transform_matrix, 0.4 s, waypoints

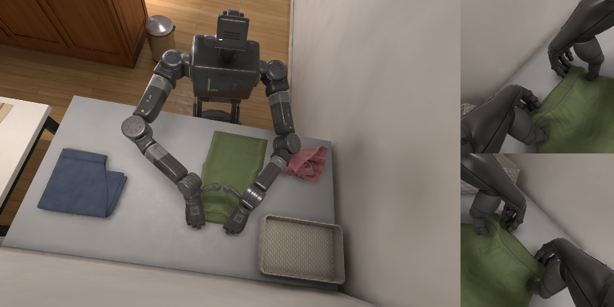R 660 -73 17, -7 8 -99, 99 16 -5, 41, tips 15 17 125, 21 72 126, 4 74 125, -12 70 122, -28 70 109. L 678 54 17, -9 -5 -99, -90 43 6, 42, tips 15 -18 124, 21 -73 126, 4 -76 125, -13 -70 122, -27 -73 109. Base. Camera 770 -68 1039, -37 11 -92, -1 99 12
right matrix: -0.154 0.986 -0.067 0.660 0.984 0.159 0.077 -0.073 0.087 -0.054 -0.995 0.017; gripper: 0.041; thumb: 0.015 0.017 0.125; index: 0.021 0.072 0.126; middle: 0.004 0.074 0.125; ring: -0.012 0.070 0.122; little: -0.028 0.070 0.109
left matrix: -0.421 -0.903 -0.089 0.678 -0.903 0.426 -0.049 0.054 0.083 0.060 -0.995 0.017; gripper: 0.042; thumb: 0.015 -0.018 0.124; index: 0.021 -0.073 0.126; middle: 0.004 -0.076 0.125; ring: -0.013 -0.070 0.122; little: -0.027 -0.073 0.109
base: 0.000 0.000 0.000

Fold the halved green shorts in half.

right matrix: -0.153 0.985 -0.081 0.653 0.984 0.159 0.077 -0.073 0.089 -0.068 -0.994 0.015; gripper: 0.024; thumb: 0.015 0.026 0.125; index: 0.021 0.062 0.125; middle: 0.004 0.065 0.125; ring: -0.012 0.060 0.122; little: -0.028 0.062 0.109
left matrix: -0.419 -0.903 -0.097 0.670 -0.904 0.424 -0.047 0.056 0.084 0.068 -0.994 0.014; gripper: 0.027; thumb: 0.015 -0.024 0.124; index: 0.021 -0.065 0.126; middle: 0.004 -0.068 0.125; ring: -0.013 -0.061 0.122; little: -0.027 -0.065 0.109
